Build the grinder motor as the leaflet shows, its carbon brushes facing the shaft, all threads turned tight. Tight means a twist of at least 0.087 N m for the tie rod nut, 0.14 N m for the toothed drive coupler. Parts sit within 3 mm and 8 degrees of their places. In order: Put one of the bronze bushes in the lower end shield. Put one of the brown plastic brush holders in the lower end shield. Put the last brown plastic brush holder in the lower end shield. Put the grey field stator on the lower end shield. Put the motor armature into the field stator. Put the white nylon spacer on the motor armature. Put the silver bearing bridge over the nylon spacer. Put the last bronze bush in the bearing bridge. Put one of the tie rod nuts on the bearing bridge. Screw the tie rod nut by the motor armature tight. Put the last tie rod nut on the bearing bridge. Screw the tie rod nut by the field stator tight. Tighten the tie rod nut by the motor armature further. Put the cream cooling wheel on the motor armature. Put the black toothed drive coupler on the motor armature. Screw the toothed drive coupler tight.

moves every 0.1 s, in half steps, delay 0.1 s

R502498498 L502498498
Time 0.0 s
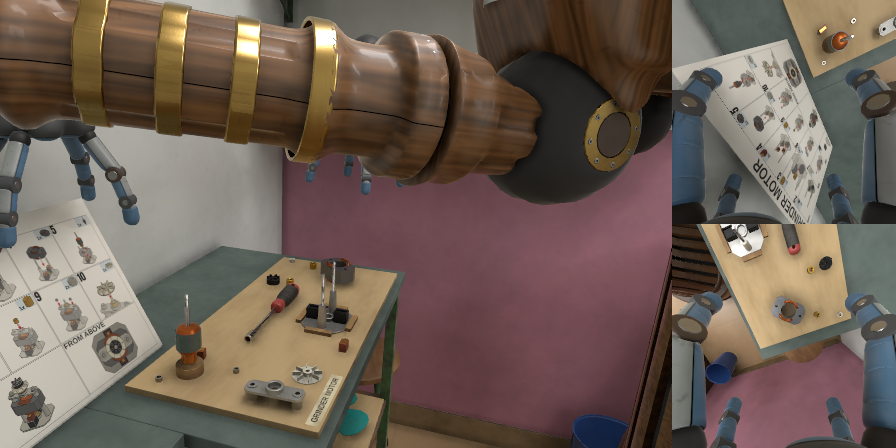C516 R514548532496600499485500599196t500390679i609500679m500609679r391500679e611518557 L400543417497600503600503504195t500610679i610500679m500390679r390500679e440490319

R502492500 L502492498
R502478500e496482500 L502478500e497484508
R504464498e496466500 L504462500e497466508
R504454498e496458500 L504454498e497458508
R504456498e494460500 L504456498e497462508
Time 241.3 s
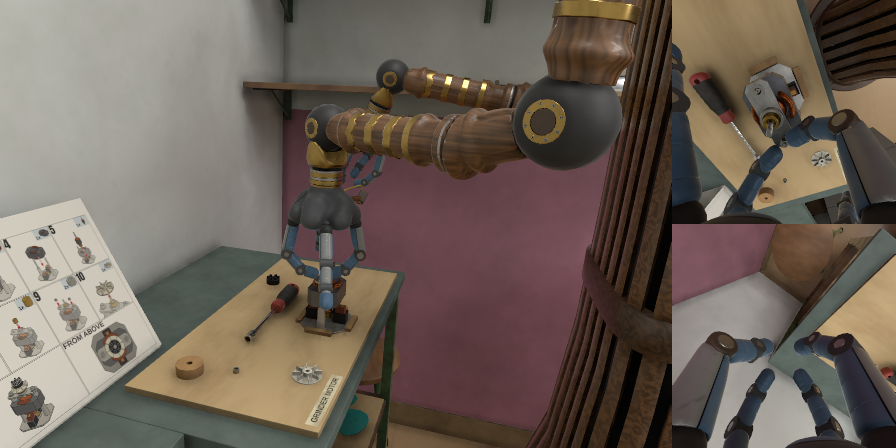C516 R511553570467591526450507414044t500468679i532500679m500531679r469500679e634496521 L498584463499600500597501524014t500517663i645500658m500483662r361500664e566503385

L502498498500414500500i500500499
L500500498500448500500r496500496
L500500498500482502500i501500499
Lr498500498
Lr495500496
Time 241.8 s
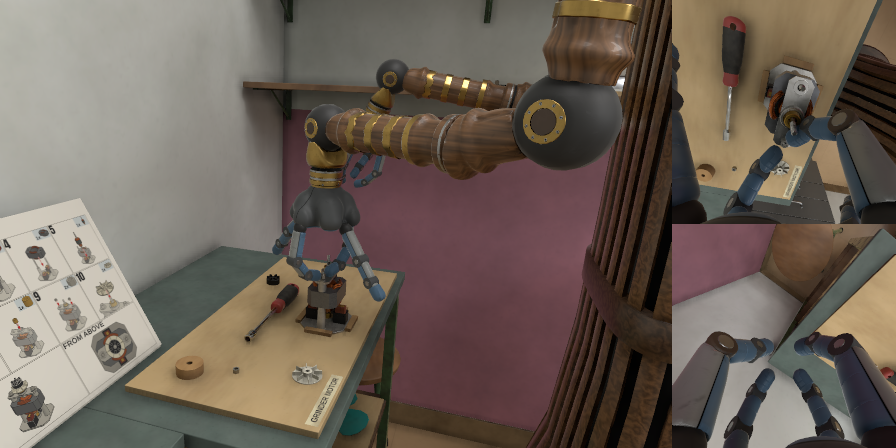C516 R511553570467591526450507414044t500468679i532500679m500531679r469500679e634496521 L497584464499600499573501569014t500517663i646500657m500483662r358500661e566503385

Lt500498500m500502500r496500497
Lt500495500m500504500
hold
Lt500499499i499500501m500502499r501500500
Lt500498498i494500505m500504497r502500502
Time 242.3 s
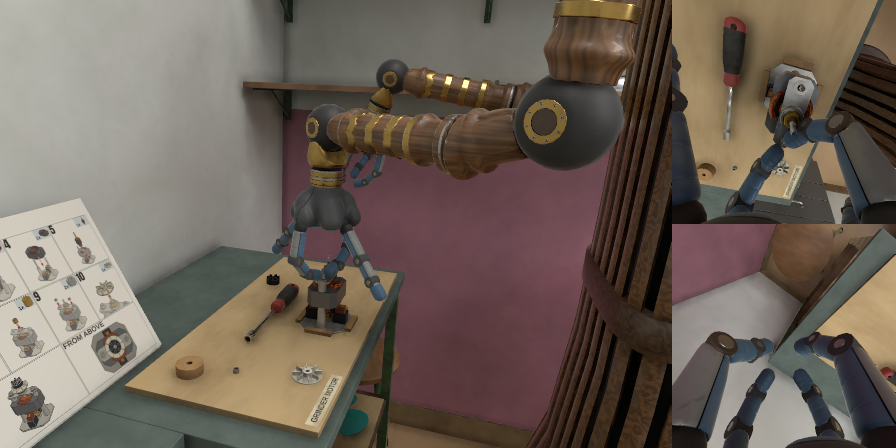C516 R511553570467591526450507414044t500468679i532500679m500531679r469500679e634496521 L498584464499600499573501568007t500513663i646500657m500487662r355500659e566503385

Lt500498497i493500506m500504496r506500505
L502498496502506500500t500498499i492500506m500503498r505500504
L502498496500538500500i492500506
L502500496500574500500t500498499i492500506m500503499r504500503
L500500498500590498500t500497498i492500505m500504498r505500504
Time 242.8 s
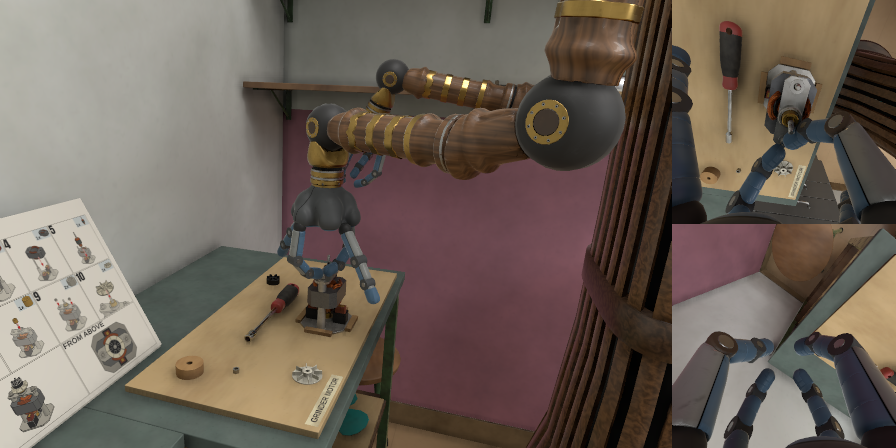C516 R511553570467591526450507414044t500468679i532500679m500531679r469500679e634496521 L498584464499600500585501552004t500513662i636500666m500488661r362500665e566503385

L500500496500592500500i492500505m500505497r507500505
L502500496500592500500t500496498i492500505
L502500498498590500500i492500505
L500500498498590500500i492500505r504500502
L500500496500592500500i494500503m499506496r504500503
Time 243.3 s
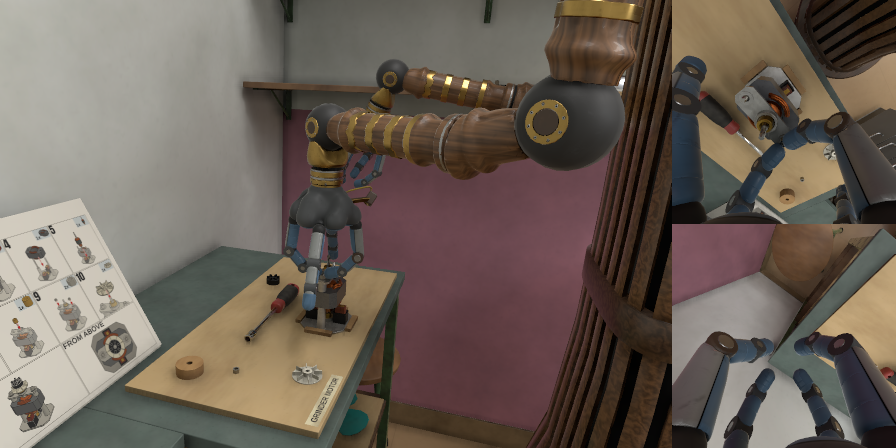C516 R511553570467591526450507414044t500468679i532500679m500531679r469500679e634496521 L498584464499600500592500460004t500512662i622500674m501488661r371500671e566503385

L500500496500592500500r505500503
L500500498500590500500
L500500498500590500500i497500501r500500499
L500500496500584500500r501500500
L500500496500552500500r503500501
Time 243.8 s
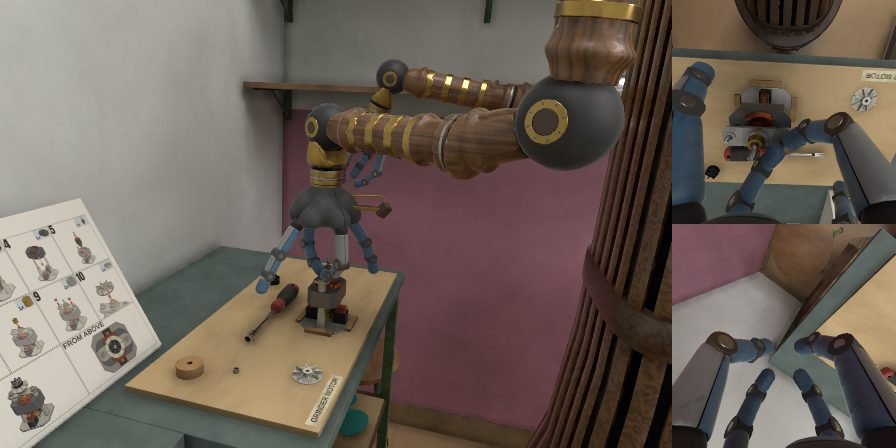C516 R511553570467591526450507414044t500468679i532500679m500531679r469500679e634496521 L498584464499600500530500405004t500512662i616500677m501488661r375500673e566503385

Lr506500503
hold
Lr505500502
Lt500497498m499505497r503500501
L502500496500494500500t500499499m500502499r499500500
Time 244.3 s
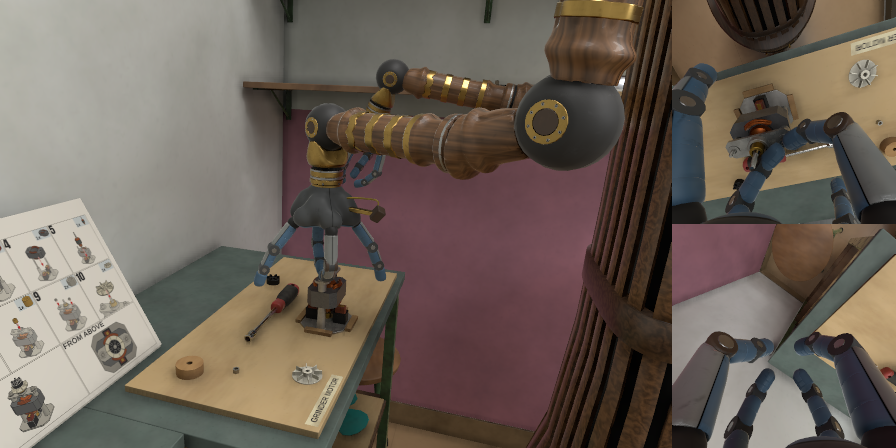C516 R511553570467591526450507414044t500468679i532500679m500531679r469500679e634496521 L498584464499600500522500403004t500512662i616500677m501488661r383500676e566503385

L502500496500482500500t500501500m500499500r497500499
L502500498500452500500t500502500
L502500498500422500500t500503500m500498500
L500500498500408500500t500503500m500497500
L500500498500408500500
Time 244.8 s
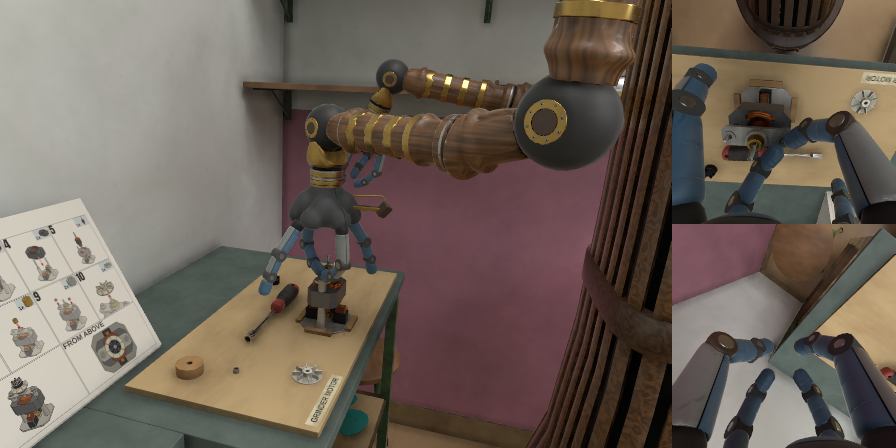C516 R511553570467591526450507414044t500468679i532500679m500531679r469500679e634496521 L497584464500600500568500427009t500515662i616500677m501486661r380500675e566503385

L502498498502408500500t500502500i509500496m499498500r492500496
L502498498502408502500t500501501i519500490m499498501r484500490
L502498496500408502500t500501501i522500486r484500490
L500498496500406500500t500501501i517500487r486500490
L500498498502406500500i511500491m500499501r489500491
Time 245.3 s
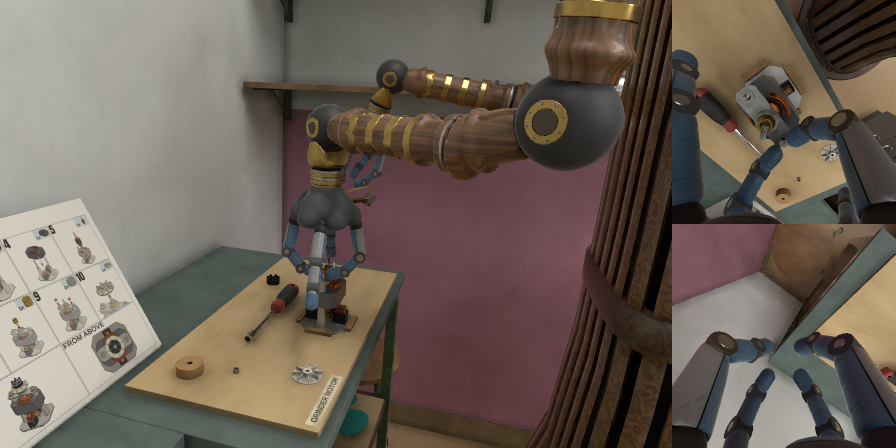C516 R511553570467591526450507414044t500468679i532500679m500531679r469500679e634496521 L497584463499600499599501516013t500517663i639500663m500484662r361500664e566503385

L502500498502408500500i508500494r492500493
L502500498502408500500
L502498498500430500500
L502498498500468500500
Lr499500499
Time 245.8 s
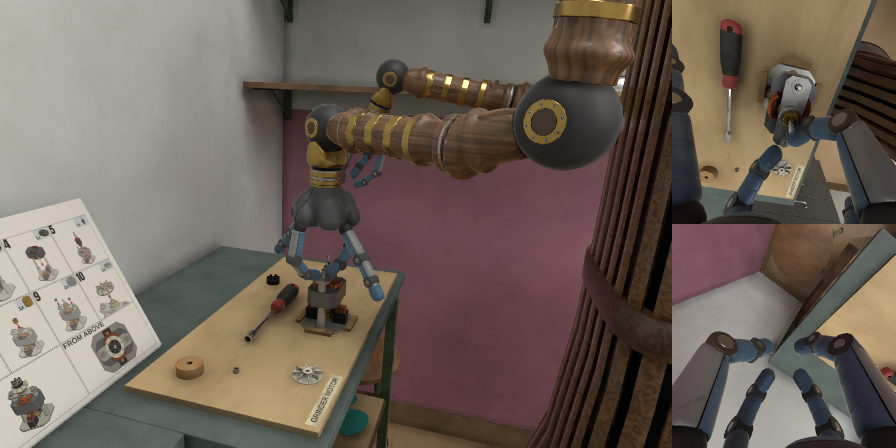C516 R511553570467591526450507414044t500468679i532500679m500531679r469500679e634496521 L498584464500600500573501568014t500517663i646500658m500483663r355500658e566503385

hold
L500500496500500500500i500500499
hold
Li502500498
L502498498t500495500i503500497m500505500
